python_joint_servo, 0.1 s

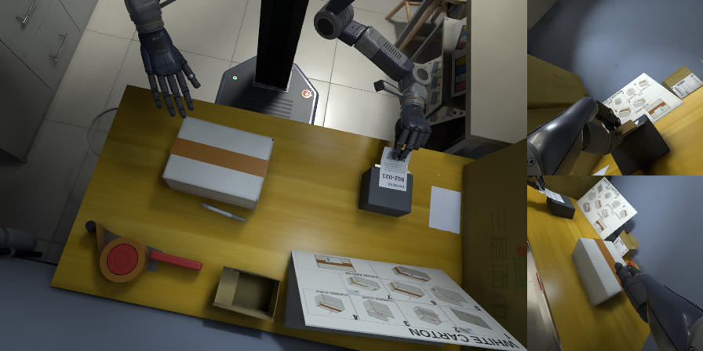R joints 79 87 -101 123 70 -43 17, 412 -205 930, 5 3 -100, 84 54 6, 30, tips 55 104 74, 27 144 96, 4 154 102, -18 144 97, -40 123 85. L joints 73 -7 -9 87 98 -67 -102, 429 405 842, 84 -3 -54, -54 2 -84, 0, tips 16 -41 123, 23 -54 125, 6 -53 124, -10 -41 61, -21 -40 55. Torso joints 561. Base. Camera 825 52 1645, -30 1 -95, -21 98 7
right.servo_j([1.384, 1.511, -1.770, 2.146, 1.219, -0.755, 0.296])
right.gripper.move(0.030)
right.move_thumb(0.055, 0.104, 0.074)
right.move_index(0.027, 0.144, 0.096)
right.move_middle(0.004, 0.154, 0.102)
right.move_ring(-0.018, 0.144, 0.097)
right.move_little(-0.040, 0.123, 0.085)
left.servo_j([1.278, -0.114, -0.163, 1.525, 1.704, -1.165, -1.777])
left.gripper.move(0.000)
left.move_thumb(0.016, -0.041, 0.123)
left.move_index(0.023, -0.054, 0.125)
left.move_middle(0.006, -0.053, 0.124)
left.move_ring(-0.010, -0.041, 0.061)
left.move_little(-0.021, -0.040, 0.055)
torso.move(0.561)
base.move(0.000, 0.000, 0.000)

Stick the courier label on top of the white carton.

right.servo_j([1.382, 1.511, -1.770, 2.144, 1.219, -0.755, 0.295])
right.move_middle(0.004, 0.153, 0.101)
left.servo_j([1.289, -0.134, -0.121, 1.651, 1.654, -1.207, -1.657])
left.move_thumb(0.017, -0.049, 0.121)
left.move_index(0.023, -0.050, 0.123)
left.move_middle(0.006, -0.051, 0.123)
left.move_ring(-0.010, -0.042, 0.060)
left.move_little(-0.021, -0.040, 0.054)
